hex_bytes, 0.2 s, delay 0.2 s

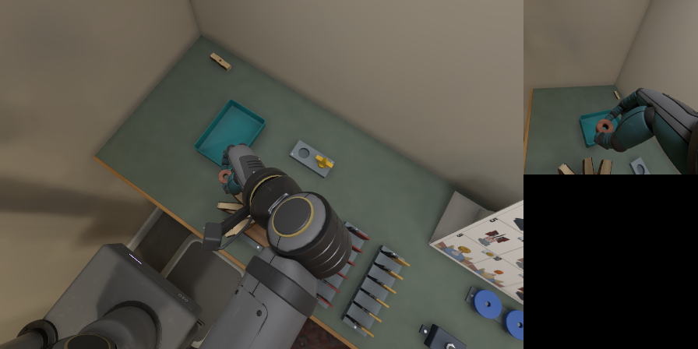R -60 395 90, -42 91 -5, -13 -1 99, 12, tips 13 22 105, 13 56 105, 6 37 58. Base. Camera 729, 0 97 23, 100 0 0

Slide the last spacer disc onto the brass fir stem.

7207487D684980D7A3FFF800800800800800800800800800800800800
